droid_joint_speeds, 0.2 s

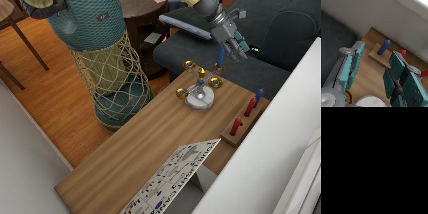R joints 132 -8 41 93 87 23 81, 823 263 267, 59 31 -75, 47 -88 1, 43. Torso joints 579. Base. Camera 1131 -319 752, -51 32 -80, 62 78 -9

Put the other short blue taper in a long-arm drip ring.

[-0.37, -0.14, -0.13, -0.50, 0.06, 0.06, -0.03, 0.61, -0.001, 0.000, 0.000, 0.00]
